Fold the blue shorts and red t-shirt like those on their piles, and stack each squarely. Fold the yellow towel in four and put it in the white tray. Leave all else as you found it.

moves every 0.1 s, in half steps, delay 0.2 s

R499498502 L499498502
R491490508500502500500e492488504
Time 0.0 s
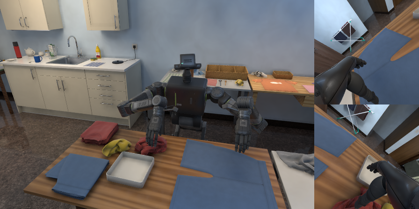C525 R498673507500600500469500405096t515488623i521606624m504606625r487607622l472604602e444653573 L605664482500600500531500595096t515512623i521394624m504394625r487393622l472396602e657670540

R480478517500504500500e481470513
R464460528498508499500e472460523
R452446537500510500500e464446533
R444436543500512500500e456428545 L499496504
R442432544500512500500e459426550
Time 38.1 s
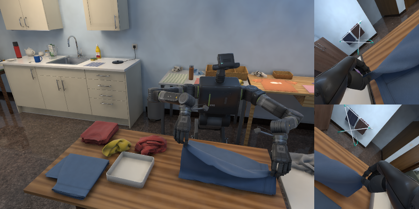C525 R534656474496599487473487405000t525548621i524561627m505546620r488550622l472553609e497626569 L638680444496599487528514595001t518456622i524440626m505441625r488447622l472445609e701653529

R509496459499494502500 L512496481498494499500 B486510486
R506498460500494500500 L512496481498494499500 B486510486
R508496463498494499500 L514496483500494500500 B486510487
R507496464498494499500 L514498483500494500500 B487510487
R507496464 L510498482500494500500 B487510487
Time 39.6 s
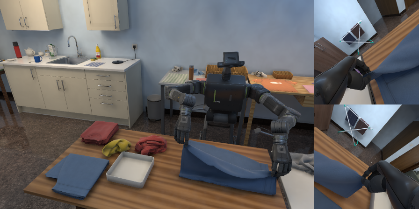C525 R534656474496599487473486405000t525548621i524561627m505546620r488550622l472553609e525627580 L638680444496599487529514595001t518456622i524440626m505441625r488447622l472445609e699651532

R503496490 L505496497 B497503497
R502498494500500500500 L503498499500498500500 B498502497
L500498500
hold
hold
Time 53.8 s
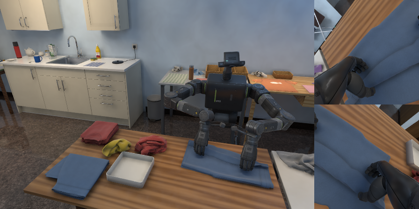C525 R571700518517594529452534419060t515509625i521584625m504584626r487585622l472587609e522643584 L622700487518594529548466580060t515491625i521416625m504416626r488416622l472413609e693658532

R514498528 L517498526
R515498526 L515496526
R515498526 L515498526
R515498526 L514498528
R514498528 L516498528
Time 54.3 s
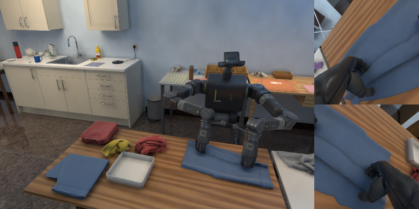C525 R575700524517594529452534419060t515509625i521584625m504584626r487585622l472587609e521643586 L626700493518594529548466581060t515491625i521416625m504416626r488416622l472413609e699658533

R514498528 L516498528
R514498528 L516498528
R515498526 L515498526
R512498521 L512498521
R508498515 L509498518
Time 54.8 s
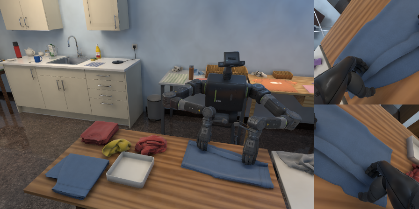C525 R578700530517594529452534419060t515509625i521584625m504584626r487585622l472587609e520644587 L629700499518594529548466581060t515491625i521416625m504416626r488416622l472413609e705660535

R503498509
hold
hold
hold
hold
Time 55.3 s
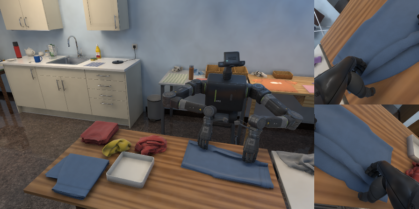C525 R580700533517594529452534419060t515509625i521584625m504584626r487585622l472587609e519644587 L631700502518594529548466580060t515491625i521416625m504416626r488416622l472413609e707660535

R501498503
R503498505 L503498505
R505498510 L503498509
R508498515 L508498515
R510498520e499494502 L510496520
R511498525 L512496523
R512496527 L513496525
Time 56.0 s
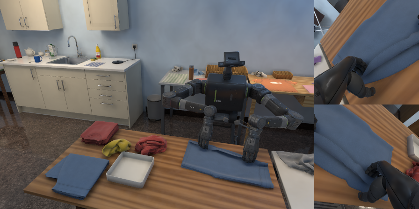C525 R581700535517594529452534419060t515509625i521584625m504584626r487585622l472587609e519644587 L632700504518594529548466581060t515491625i521416625m504416626r488416622l472413609e709660536

R512498527 L513500525
R513498525 L511498525
R513498525 L511498525
R512498527 L513496525
R512498527 L513498525
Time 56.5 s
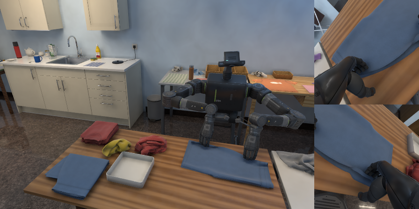C525 R584700541517594529452533419060t515509625i521584625m504584626r488585622l472587609e519643587 L635700509518594529548466581060t515491625i521416625m504416626r488416622l472413609e713660538

R512498527 L513498525
R513496525 L511496525
R512492523 L512490523
R509486519 L510486520
R507480517 L509480518
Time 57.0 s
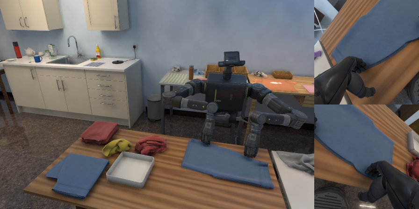C525 R587700547517594529452534419060t515509625i521584625m504584626r488585622l472587609e519644587 L638700515518594529548466581060t515491625i521416625m504416626r488416622l472413609e717661540

R503472516 L506472514
R497464510 L505464510
R490456505e491472508 L503454503
R487450502e491468510 L501448498
R485450500 L501450498
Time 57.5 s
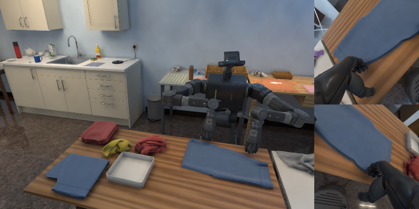C525 R588694550517594529452534419060t515509625i521584625m504584626r488585622l472587609e519640588 L640694518518594529548466581060t515491625i521416625m504416626r488416622l472413609e719658540

R488458498 L501458498
R491474501 L500474500
R496486501 L498486499
hold
hold
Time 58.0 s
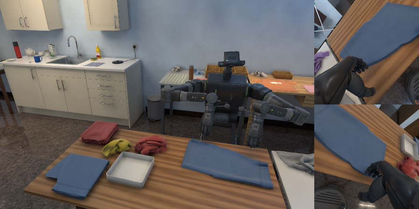C525 R585684550517594529452534419060t515509625i521584625m504584626r488585622l472587609e517635589 L641684517518594529548466581060t515491625i521416625m504416626r488416622l472413609e717654539

L501498503
B501500499
B507499489
B518498472
B530496454
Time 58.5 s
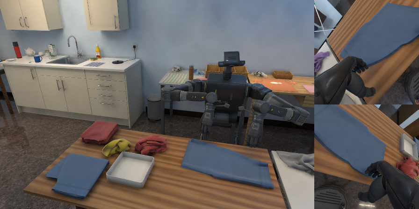C525 R584684550517594529451533420060t515509625i521584625m504584626r488585622l472587609e516635590 L639684517518594529549466580060t515491625i521416625m504416626r488416622l472413609e716654537

B538494444
B539494443
B533495451
B522497466
B509498485
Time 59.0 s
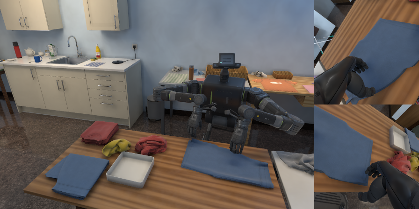C525 R559685543523594526437534430060t515509625i521584625m504584626r488585622l472587609e500635597 L607685501524594526563465569060t515491625i521416625m504416626r488416622l472413609e687654508

hold
hold
hold
hold
hold
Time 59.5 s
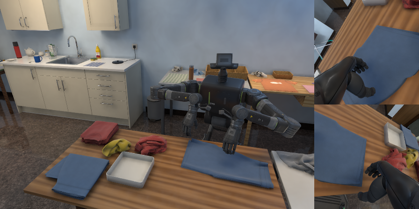C525 R556684545523594524435533431060t515509625i521584625m504584626r488585622l472587609e498635598 L603684501524594525565466568060t515491625i521416625m504416626r488416622l472413609e683654505

hold
hold
hold
hold
R497498501 L502498501
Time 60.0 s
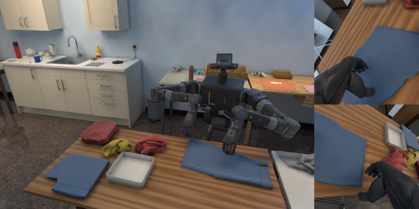C525 R556684544523594525435534432060t515509625i521584625m504584626r488585622l472587609e498635598 L603684501524594525565466568060t515491625i521416625m504416626r488416622l472413609e682654505

R484490503497496501500 L510496495499506502500
R468482509497494501500 L521492486496514505500
R446470512495490503500 L535488475496524507500
R432464516494486505500 L545486470495532509500
R421460517494484505500 L553486464494536511500
R419460516494484505500 L554486463494536513500
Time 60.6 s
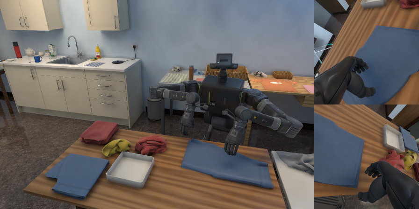C525 R548681546520595524439531428060t515509625i521584625m504584626r488585622l472587609e494634607 L608683497523595520573469561060t515491625i521416625m504416626r488416622l472413609e691654507

R419460516492484504500 L554486463494534513500
R420460514492484506500 L551486464493534510500
R422462515494484506500e485492567 L551488466493536510500
R422462515494484505500 L551492466494536511500
R424464514492486504500 L548500467496536511500
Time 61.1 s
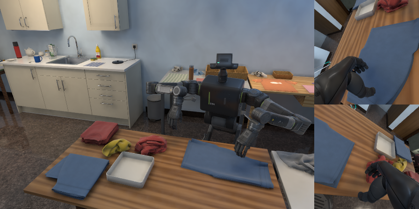C525 R528671549513597521448524418060t515509625i521584625m504584626r488585622l472587609e488633625 L620680487518598508591480536060t515491625i521416625m504416626r488416622l472413609e705653513

R427466511492488504500 L543510470496534511500
R428470509492488504500 L540522473499536510500
R431472507492488504500 L538530474499536510500
R433474506492488504500 L534536477499536508500
R433474506491488503500 L534536479499536510500
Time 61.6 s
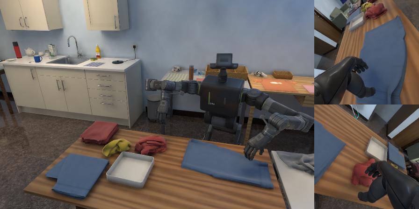C525 R509663551508598516458518411060t515509625i521584625m504584626r488585622l472587609e487633637 L631683478510599502599490507060t515491625i521416625m504416626r488416622l472413609e712654518

R433474506491488503500 L534536479501536511500
R435476507492488504500 L534534479501536509500
R446478506494490505500 L527530481500530506500
R461484504495492503500 L519522487498522506500
R480490504 L512512495499512504500
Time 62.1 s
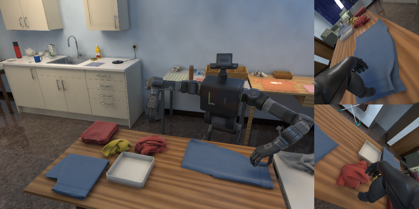C525 R492657552504599510467511406060t515509625i521584625m504584626r488585622l472587609e487634644 L639692473502600500597498476060t515491625i521416625m504416626r488416622l472413609e712657519

L506502500e501494498
Re501492504
hold
hold
hold
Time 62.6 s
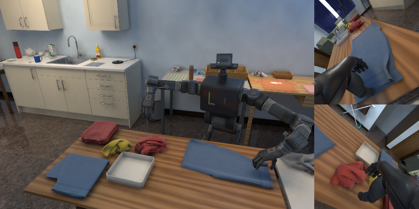C525 R488656553503600509470509405060t515509625i521584625m504584626r488585622l472587609e487633645 L641694471499600500595501469060t515491625i521416625m504416626r488416622l472413609e712657519

L499498502
Lt500498500i500503500m500503500r500503500l500503500
L501502504t500497500i500502500m500501500
R499498502 L504508508t501488499i500507500m500504499r500506500l500506500
L507516511t500497500i500504500m500504500r500504500l500503500
L507520511t500495500i500507500m500508500r500507500l500507500
L507522513t499497500i500505500m500510500l500505500
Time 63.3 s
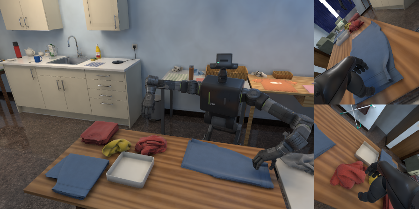C525 R488656553503600509470509405060t515509625i521584625m504584626r488585622l472587609e487633645 L641696472500600500595500469050t516484624i521420625m504419625r488420622l472418609e713657519

L508522515t500493500i500505500m500505500r500505500l500505500
L508518515t500496500i500505500m500505500r500505500l500505500
L507516517t500496500i500505500m500505500r500505500l500505500
L504512520t500496500i500505500r500505500l500505500
L507510523t500495500i500504500r500504500l500504500
